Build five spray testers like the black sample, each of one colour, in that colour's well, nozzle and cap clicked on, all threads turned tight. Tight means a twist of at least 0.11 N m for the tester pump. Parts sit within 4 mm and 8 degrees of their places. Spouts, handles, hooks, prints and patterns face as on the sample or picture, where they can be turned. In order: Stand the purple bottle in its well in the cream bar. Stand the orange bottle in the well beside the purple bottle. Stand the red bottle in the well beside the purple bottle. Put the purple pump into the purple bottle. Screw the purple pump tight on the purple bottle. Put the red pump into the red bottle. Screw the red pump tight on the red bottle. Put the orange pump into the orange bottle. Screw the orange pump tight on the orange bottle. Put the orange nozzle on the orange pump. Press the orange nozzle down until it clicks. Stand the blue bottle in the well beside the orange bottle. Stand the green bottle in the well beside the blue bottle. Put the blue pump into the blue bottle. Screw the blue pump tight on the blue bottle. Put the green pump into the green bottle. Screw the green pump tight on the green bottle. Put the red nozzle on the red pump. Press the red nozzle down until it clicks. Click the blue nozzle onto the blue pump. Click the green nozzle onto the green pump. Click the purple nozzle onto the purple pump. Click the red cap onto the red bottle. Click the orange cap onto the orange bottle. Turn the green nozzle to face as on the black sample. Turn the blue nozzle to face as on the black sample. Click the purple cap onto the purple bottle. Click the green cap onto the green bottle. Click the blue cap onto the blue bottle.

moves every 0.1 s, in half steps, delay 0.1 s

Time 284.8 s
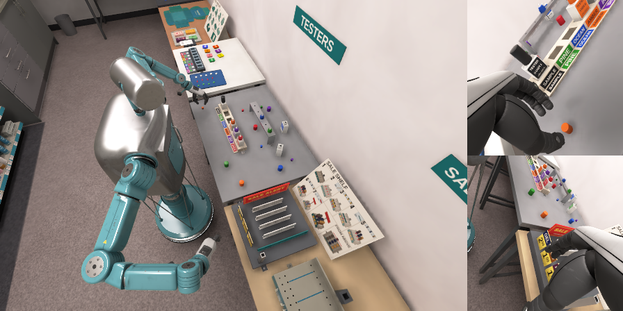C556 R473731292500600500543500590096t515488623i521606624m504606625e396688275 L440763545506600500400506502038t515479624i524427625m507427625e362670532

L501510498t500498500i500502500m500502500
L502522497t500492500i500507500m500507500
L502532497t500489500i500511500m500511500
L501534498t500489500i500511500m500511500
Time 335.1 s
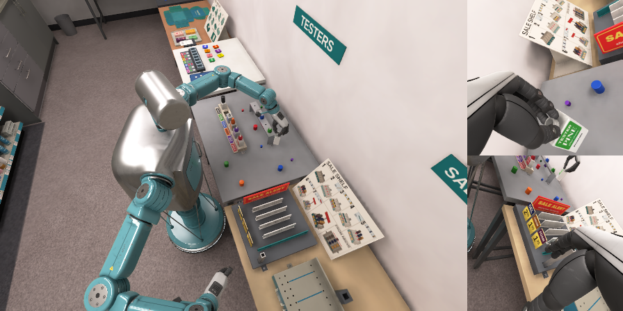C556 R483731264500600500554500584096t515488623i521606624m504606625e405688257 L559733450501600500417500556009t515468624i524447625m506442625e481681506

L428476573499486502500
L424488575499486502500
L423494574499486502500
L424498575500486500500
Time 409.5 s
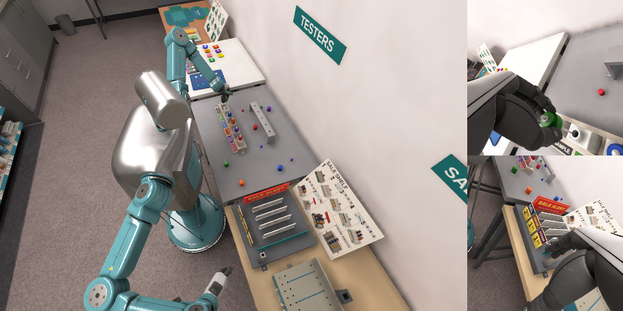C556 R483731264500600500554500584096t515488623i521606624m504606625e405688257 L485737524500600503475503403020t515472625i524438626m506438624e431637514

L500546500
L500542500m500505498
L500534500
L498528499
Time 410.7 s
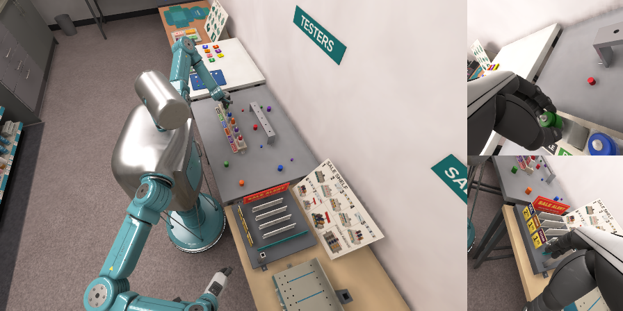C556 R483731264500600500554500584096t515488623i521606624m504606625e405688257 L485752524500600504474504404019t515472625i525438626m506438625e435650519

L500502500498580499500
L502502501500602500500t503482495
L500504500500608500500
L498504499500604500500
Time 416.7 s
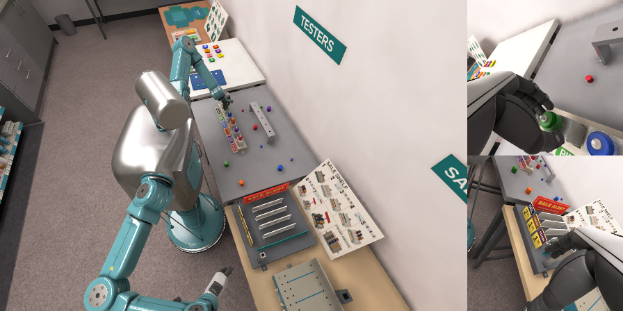C556 R483731264500600500554500584096t515488623i521606624m504606625e405688257 L485752523500600500474500403035t515478624i524428626m506428625e436649519

Le472526506
Le473528505
Le476524504
Le476524504
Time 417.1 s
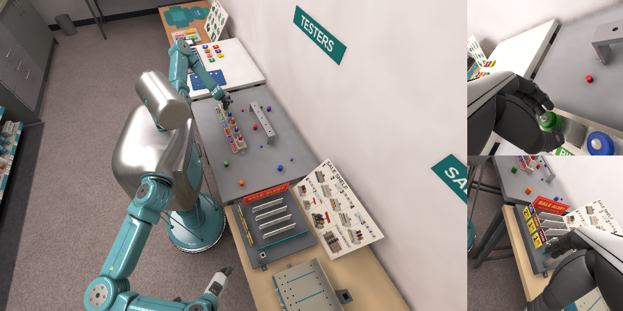C556 R483731264500600500554500584096t515488623i521606624m504606625e405688257 L485752523500600500474500403035t515478624i524428626m506428625e430654520

Le479524503
Le477526502
Le480524502
Le480522502
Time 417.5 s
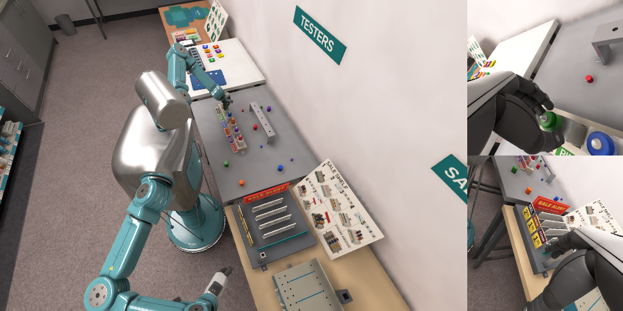C556 R483731264500600500554500584096t515488623i521606624m504606625e405688257 L485752523500600500474500403035t515478624i524428626m506428625e425659521

Le481526500
Le481526500
Le479528499
Le482526498
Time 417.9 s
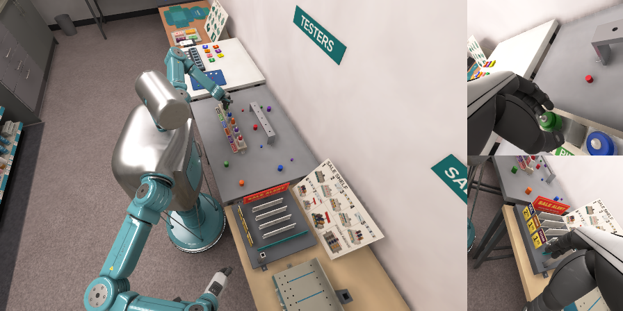C556 R483731264500600500554500584096t515488623i521606624m504606625e405688257 L485752523500600500474500403035t515478624i524428626m506428625e421665521

Le482526498
hold
hold
hold
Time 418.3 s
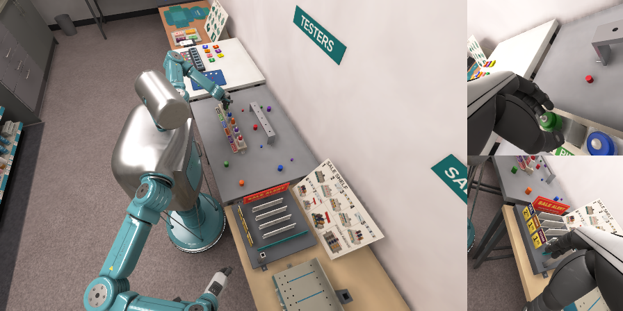C556 R483731264500600500554500584096t515488623i521606624m504606625e405688257 L485752523500600500474500403035t515478624i524428626m506428625e417670521

hold
L500500500500504500500t500497500i500505500m500501501
L500500500500506500500t500494500i500507500m500504501
L500500500500506500500t500494500i500507499
L500500500500506500500t500495500i500508500m500506500
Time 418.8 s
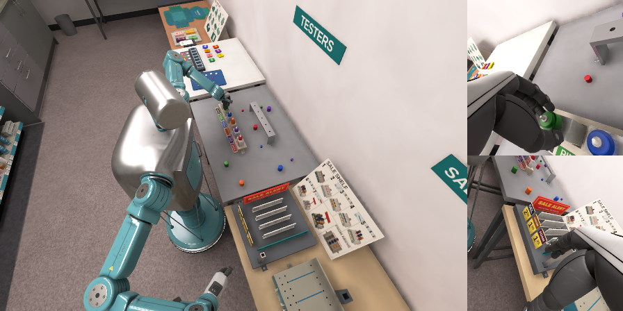C556 R483731264500600500554500584096t515488623i521606624m504606625e405688257 L485752523500600500472500404028t515475625i524433626m506430626e417669521

L500500500500506500500t500495500i500507500m500506500
L500500500500512500500t500501500i500501500m500506500
L500500500500536500500m500506500
L500502500500564500500t500494499i499506499m500502499e451482484
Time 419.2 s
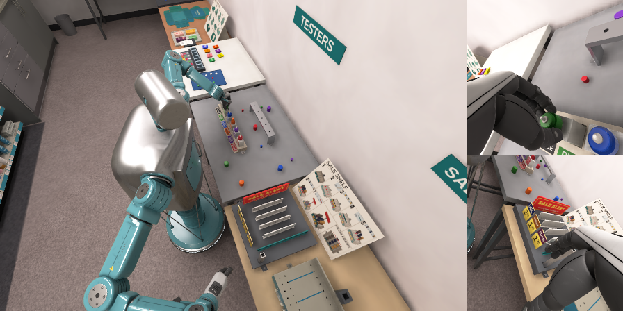C556 R483731264500600500554500584096t515488623i521606624m504606625e405688257 L485752523500600500463500407022t515474625i525437626m506437626e416669520

L498502499500588500500t501487497i499509498m500503498
L498502499500602500500t501481495i498511497m500505497
L499500502500592500500t501480494i498511496m500508496
L499500502498576499500
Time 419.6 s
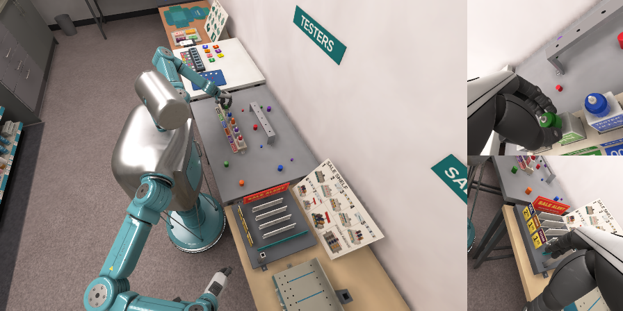C556 R483731264500600500554500584096t515488623i521606624m504606625e405688257 L485752523499600501415500448019t515472625i524439626m506437625e406662517

L500500500498566499500
L502500501500564500500t502482495
L503500499500564500500
L503500499498564499500
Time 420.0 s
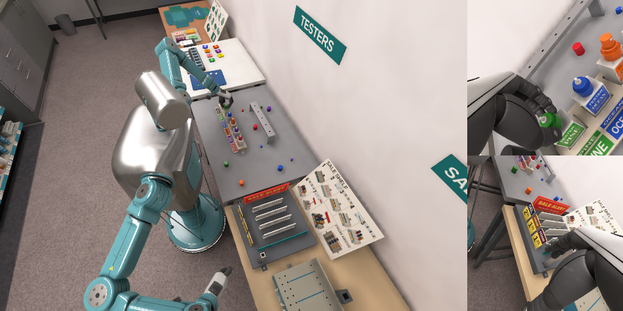C556 R483731264500600500554500584096t515488623i521606624m504606625e405688257 L485752524500600501400500495019t515472625i525439626m507438625e415650516

L501500498497568501500e566484504
L499502497499586502500
L499502497500604500500
L498502499499612502500
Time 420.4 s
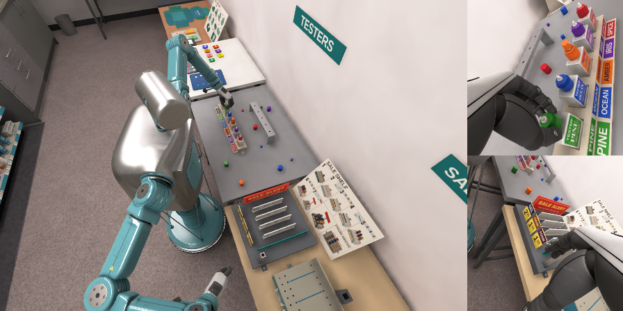C556 R483731264500600500554500584096t515488623i521606624m504606625e405688257 L485752524500600501414500551019t515472625i525439626m507438625e430646517

L498500499499612502500
L498500499499612502500
L499502497500612500500
L499502497500612500500
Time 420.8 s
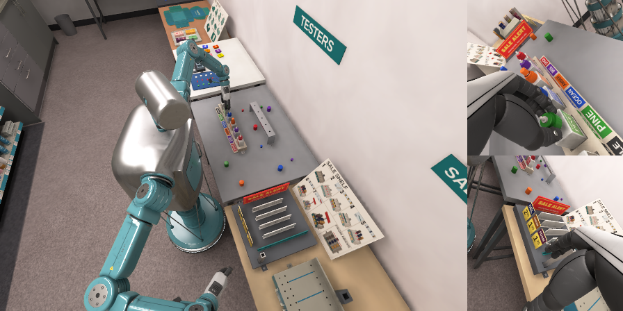C556 R483731264500600500554500584096t515488623i521606624m504606625e405688257 L485753523500600500480500598019t515472625i525439626m507438625e440655520

L500500500499610502500m499506498
L501500503499596502500
L502500501500574500500
L501500498501542498500
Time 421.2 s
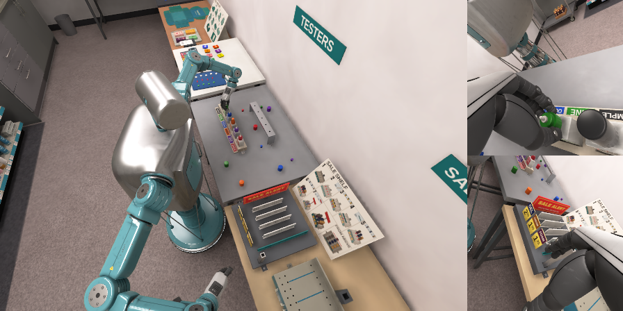C556 R483731264500600500554500584096t515488623i521606624m504606625e405688257 L485753524499600500551501586019t515472625i525439626m506438625e443671522

L501500498
hold
L500500500500500500500
Lt501487497i498508498m500505499
L500500500500498500500t500496499i499502499m500501499
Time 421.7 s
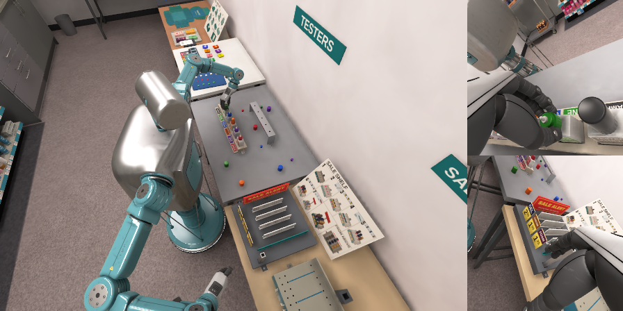C556 R483731264500600500554500584096t515488623i521606624m504606625e405688257 L485753524500600500561500579019t515472625i525439626m506437625e444675522

L501500498500494500500t500501500i500499500m500499500
L500500500500492500500t500501500i500499500m500499500
L500500500500486500500t500502500i500498500m500498500
L500502500500468500500t500502500i500498500m500497500
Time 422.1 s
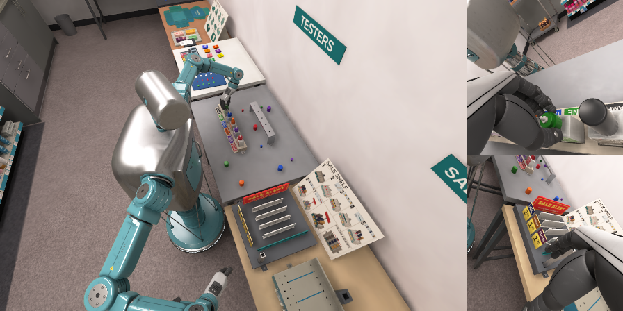C556 R483731264500600500554500584096t515488623i521606624m504606625e405688257 L485753524500600500559500581022t515474625i525437626m506436626e444674522

L501500498500446500500t500506499i500492499m500493499
L501500498500418500500t500506500i499490499m500493500
L501500498500394500500t500503500i499493500
L502498501500382500500
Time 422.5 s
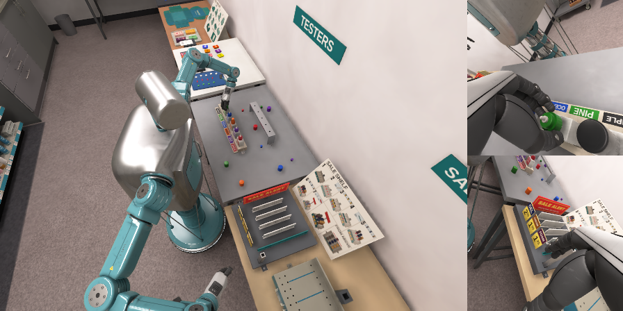C556 R483731264500600500554500584096t515488623i521606624m504606625e405688257 L485753523500600500524500597033t515478624i524430625m506430625e443665522

L501498503500380500500
L499498502500382500500i500501500
L499500502501382498500
L500500500501382498500
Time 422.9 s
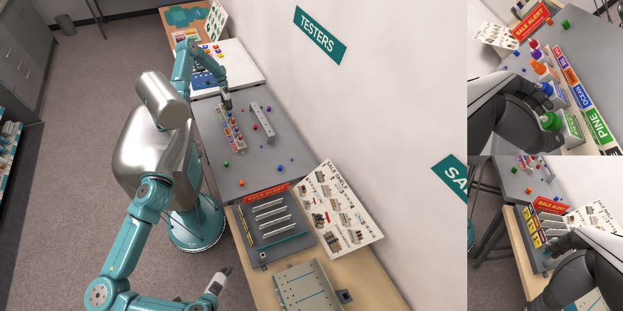C556 R483731264500600500554500584096t515488623i521606624m504606625e405688257 L485753523499600500441499581037t515479625i524427626m506428625e438650519

L500500500501386498500m501500500
L499498502500404500500
L497500501500424500500
L498502499500432500500e414546498
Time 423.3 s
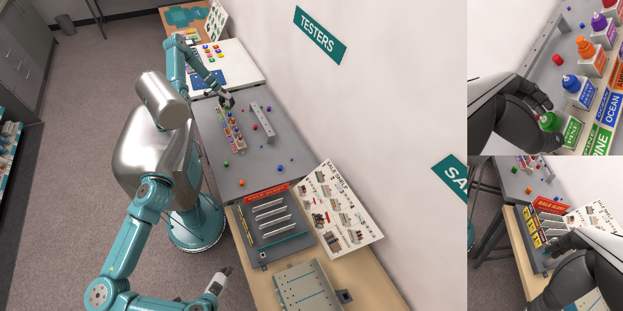C556 R483731264500600500554500584096t515488623i521606624m504606625e405688257 L485753524500600500401500513036t515479625i524428626m507428625e424645517

L501502498500422500500e421560498
L503498502503400499500
L503498502503386499500e480570509
L503496502503382499500
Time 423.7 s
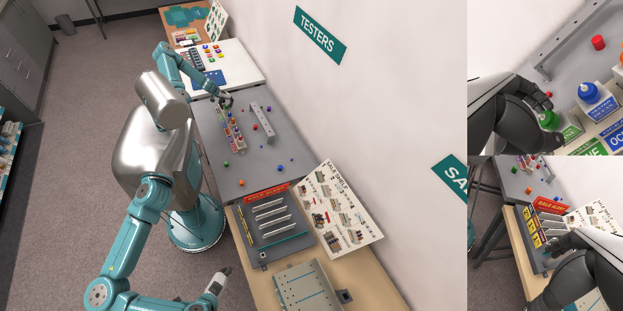C556 R483731264500600500554500584096t515488623i521606624m504606625e405688257 L485753523499600499411499454036t515479625i524428626m507428625e408658516

L503496502503398499500
L502498501502422501500
L501500503502452501500
L501500503502478501500
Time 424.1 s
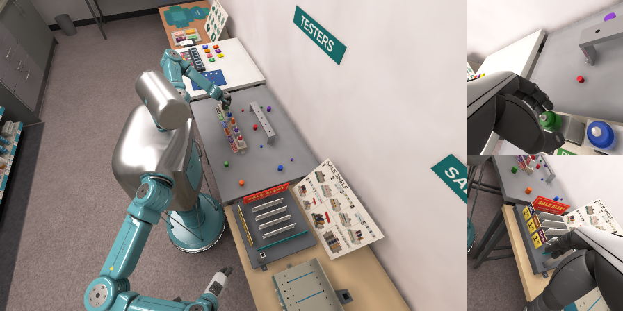C556 R483731264500600500554500584096t515488623i521606624m504606625e405688257 L485753523500600500465500406036t515479625i524428626m507428625e416667520

hold
hold
hold
Le494512499
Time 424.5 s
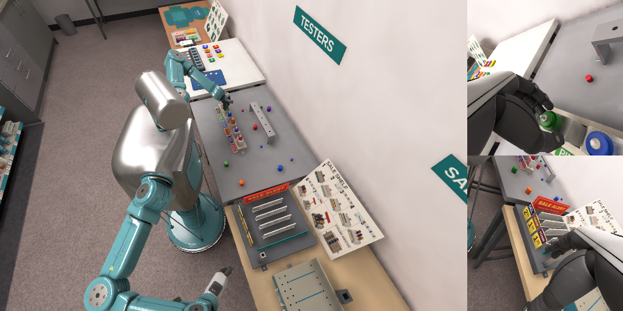C556 R483731264500600500554500584096t515488623i521606624m504606625e405688257 L485753523500600500475500403036t515479625i524428626m507428625e419668521

Le487518499
Le483528497
Le482532496
Le482532496
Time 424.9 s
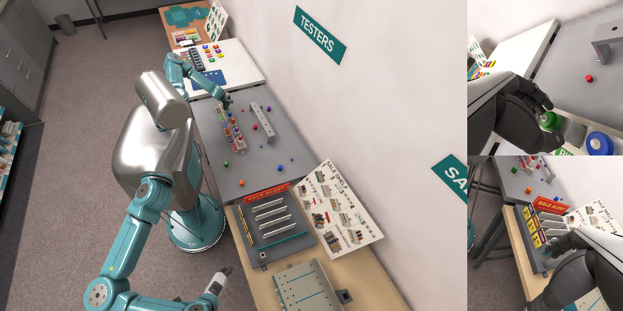C556 R483731264500600500554500584096t515488623i521606624m504606625e405688257 L485753524500600500474500403036t515479625i524428626m507428625e417672521

Le480536494
Re500500500 Le479538492
Le480540490
Le481542488
